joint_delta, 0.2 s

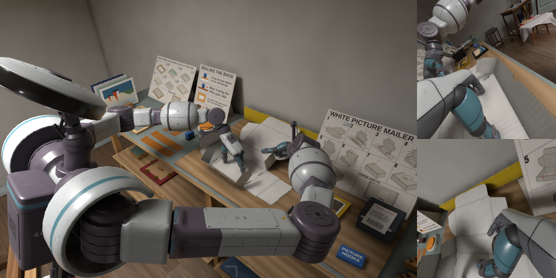R joints 94 40 -83 78 108 -44 61, 840 -60 104, -26 86 -44, 83 -3 -56, 43, tips 21 15 149, 22 101 150, 9 55 93. L joints 88 38 -75 88 98 -62 -51, 723 58 30, 2 0 -100, 2 100 0, 68, tips 21 3 153, 21 -118 155, 9 -54 93. Torso joints 485. Base. Camera -41 -705 938, 52 64 -57, 73 -68 -9

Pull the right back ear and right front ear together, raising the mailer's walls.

R500495498495505510507501t501500500i500499500m500500500 L469504512485525524463485t513487502i501508500m500500500 T498 B500500500
